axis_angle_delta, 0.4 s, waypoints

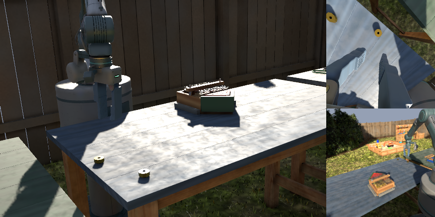R 517 -321 891, -7 0 -100, -99 -14 7, 38. Base. Camera 1367 -916 1191, -68 68 -28, 71 70 -5

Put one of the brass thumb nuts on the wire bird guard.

position: 1.0 -5.4 -5.6; rotation: -0.34 -0.32 0.89 2.1
base: 0.0 0.0 0.0
